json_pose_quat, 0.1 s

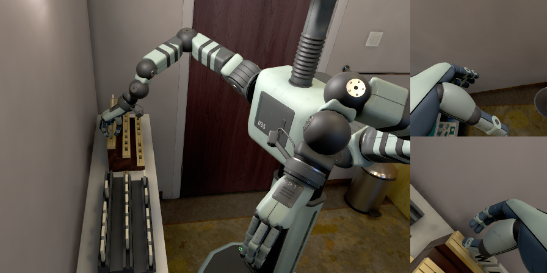R 489 -426 184, 3 -1 -100, 95 -30 4, 17, tips 13 25 105, 20 54 105, 6 54 106, -8 34 55. L 461 341 434, 0 0 -100, -96 -29 0, 81, tips 13 10 103, 18 -89 104, 3 -89 105, -11 -90 102. Base. Camera 767 573 862, -48 -68 -55, -85 52 10
{"right": {"position": [0.489, -0.426, 0.184], "rotation": [0.016, 0.805, 0.593, 0.009], "gripper": 0.017, "thumb": [0.013, 0.025, 0.105], "index": [0.020, 0.054, 0.105], "middle": [0.006, 0.054, 0.106], "ring": [-0.008, 0.034, 0.055]}, "left": {"position": [0.461, 0.341, 0.434], "rotation": [0.000, 0.803, -0.596, 0.000], "gripper": 0.081, "thumb": [0.013, 0.010, 0.103], "index": [0.018, -0.089, 0.104], "middle": [0.003, -0.089, 0.105], "ring": [-0.011, -0.090, 0.102]}, "base": [0.000, 0.000, 0.000]}

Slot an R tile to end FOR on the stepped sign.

{"right": {"position": [0.500, -0.375, 0.175], "rotation": [0.015, 0.808, 0.590, 0.009], "gripper": 0.019, "thumb": [0.013, 0.023, 0.105], "index": [0.020, 0.056, 0.105], "middle": [0.006, 0.055, 0.106]}, "left": {"position": [0.461, 0.342, 0.433], "rotation": [0.001, 0.803, -0.596, 0.000]}}
